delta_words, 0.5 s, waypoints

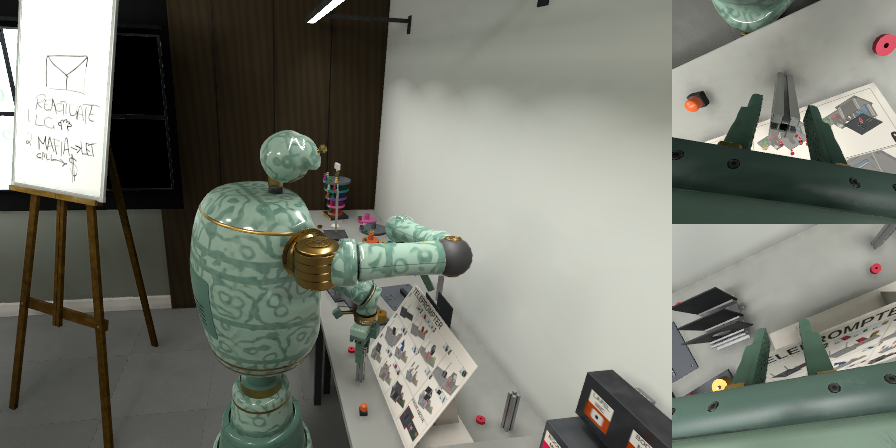R 315 618 1171, 50 87 0, 0 0 -100, 32. L 115 820 1080, 0 100 0, 42 0 91, 45. Base. Camera 919, 1 35 94, 100 -4 0

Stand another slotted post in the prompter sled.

R right 0 L up 1 near 1 tipnear 1 close 45 B500500500
